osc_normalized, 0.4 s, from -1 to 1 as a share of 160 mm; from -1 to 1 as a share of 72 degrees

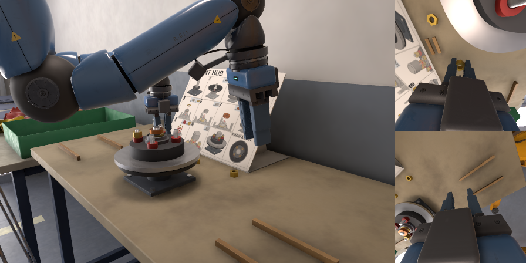R 462 -392 187, 14 -6 -99, -42 -91 0, 34. L 550 43 81, 1 0 -100, -93 37 -1, 20. Base. Camera 37 -733 341, 62 74 -26, 76 -65 -2

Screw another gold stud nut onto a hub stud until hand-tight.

[0.000, 0.000, 0.000, 0.000, 0.000, 0.000, 0.28, -0.125, -0.295, 0.446, 0.004, 0.003, 0.175, 1.00, 0.000, 0.000, 0.000]
